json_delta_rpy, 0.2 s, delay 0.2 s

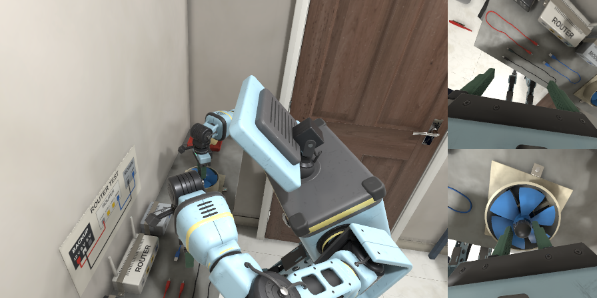R 357 -420 88, -1 1 -100, 18 -98 -1, 42. L 468 86 264, 0 0 -100, 0 -100 0, 110. Base. Camera 504 604 946, -19 -80 -57, -98 20 5

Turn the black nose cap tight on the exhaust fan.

{}
